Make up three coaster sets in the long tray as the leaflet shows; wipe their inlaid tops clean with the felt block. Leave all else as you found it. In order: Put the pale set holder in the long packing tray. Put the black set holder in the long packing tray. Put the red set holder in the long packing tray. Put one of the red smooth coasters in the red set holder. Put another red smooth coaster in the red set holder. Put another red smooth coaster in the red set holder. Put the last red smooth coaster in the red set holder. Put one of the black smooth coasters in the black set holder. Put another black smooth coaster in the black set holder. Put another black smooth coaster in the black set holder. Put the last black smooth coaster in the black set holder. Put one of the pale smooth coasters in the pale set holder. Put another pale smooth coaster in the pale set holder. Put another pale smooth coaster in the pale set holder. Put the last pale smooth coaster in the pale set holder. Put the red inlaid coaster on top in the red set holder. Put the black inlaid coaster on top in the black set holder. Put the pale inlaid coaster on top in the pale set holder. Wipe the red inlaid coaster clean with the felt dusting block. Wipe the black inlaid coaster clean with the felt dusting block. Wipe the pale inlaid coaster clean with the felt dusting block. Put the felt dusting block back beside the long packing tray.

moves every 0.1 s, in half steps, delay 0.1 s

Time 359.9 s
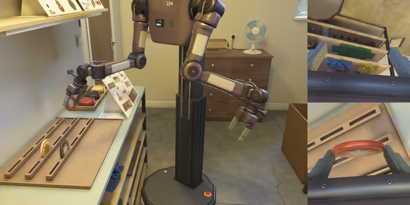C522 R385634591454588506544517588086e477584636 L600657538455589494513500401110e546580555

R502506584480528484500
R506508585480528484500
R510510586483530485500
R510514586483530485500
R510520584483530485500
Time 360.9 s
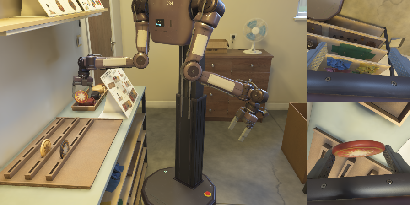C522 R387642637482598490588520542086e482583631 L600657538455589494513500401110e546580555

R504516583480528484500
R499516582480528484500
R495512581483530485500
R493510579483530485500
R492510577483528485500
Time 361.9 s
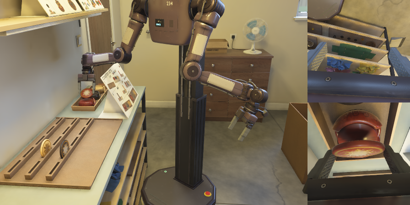C522 R384649676497593465600500492086e454578644 L600656538455589494513500401110e546580555

R504498501500500500500
hold
R502500500
R499510488
R499522476
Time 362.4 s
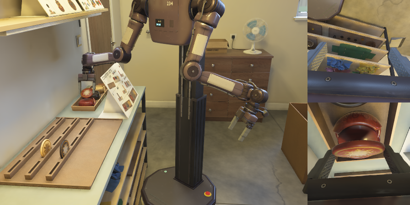C522 R384649676497593464600500491086e453578644 L600657538455589494513500401110e546580555

R500534471
R501540475
R501530485
R503520493500500500510
R502510498500500500509
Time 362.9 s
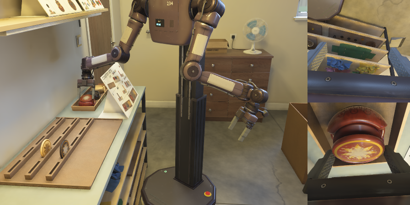C522 R384657670497593464600500491087e451576641 L600657538455589494513500401110e546580555

hold
R502500500502500500500
hold
hold
hold
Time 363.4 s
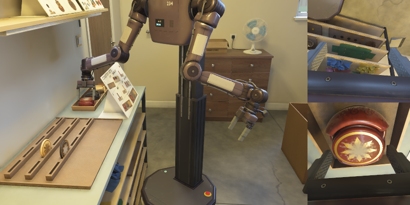C522 R384659669497593464600500491096e451576641 L600657538455589494513500401110e546580555

hold
hold
hold
R503498503
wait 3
R502484500
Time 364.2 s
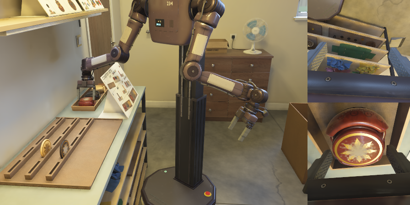C522 R384659670497593464600500491096e451576641 L600657538455589494513500401110e546580555

R502466500500500500506
R502444502
R502428502
R502438500
R503458497
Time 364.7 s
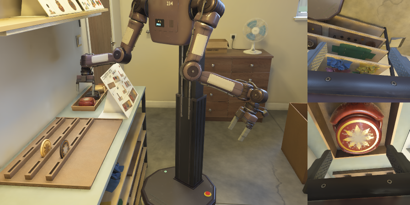C522 R384648670497593465600500491100e455578642 L600657538455589494513500401110e546580555

R502480500
R502494500
hold
hold
hold
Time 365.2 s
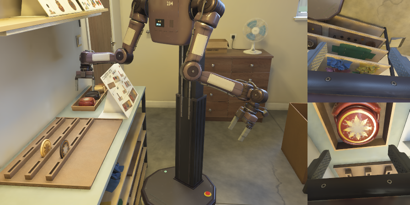C522 R384642670497593464600500491102e457579643 L600657538455589494513500401110e546580555

R502498502
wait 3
B502501504
B506503515
B513506532
B519509547
